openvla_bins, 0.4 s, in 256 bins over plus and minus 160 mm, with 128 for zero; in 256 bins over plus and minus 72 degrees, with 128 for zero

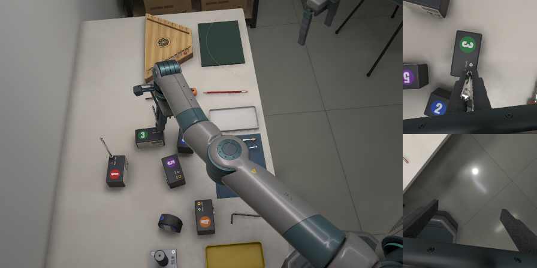R 400 -361 1253, 4 51 86, 77 -57 30, 128. L -144 -29 1248, -17 58 80, -41 -78 48, 10. Camera 1126, -4 -51 -86

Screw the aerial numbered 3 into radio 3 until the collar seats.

128 128 128 128 128 128 255 129 131 129 129 140 148 0
